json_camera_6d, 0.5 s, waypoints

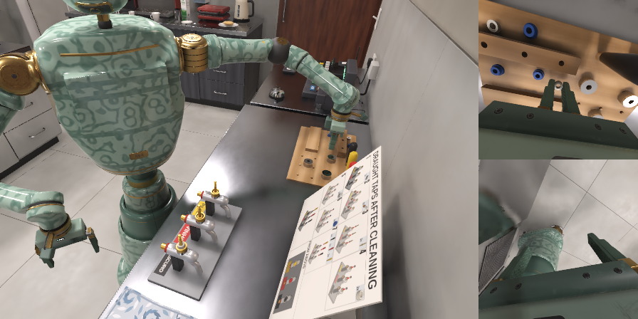R -487 282 821, -3 79 61, -90 25 -35, 110. L 365 -58 1096, -3 79 62, -30 58 -75, 15. Base. Camera 1561, 2 -79 -61
{"right": {"position": [-0.487, 0.282, 0.821], "rotation": [0.431, 0.563, -0.705, -0.902, 0.247, -0.355], "gripper": 0.110}, "left": {"position": [0.365, -0.058, 1.096], "rotation": [0.953, 0.205, -0.222, -0.301, 0.583, -0.755], "gripper": 0.015}, "base": [0.000, 0.000, 0.000]}

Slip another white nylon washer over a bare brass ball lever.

{"right": {"position": [-0.487, 0.282, 0.821], "rotation": [0.431, 0.563, -0.705, -0.902, 0.247, -0.355], "gripper": 0.110}, "left": {"position": [0.238, -0.029, 0.969], "rotation": [0.953, 0.204, -0.223, -0.302, 0.582, -0.755], "gripper": 0.011}, "base": [0.000, 0.000, -0.001]}
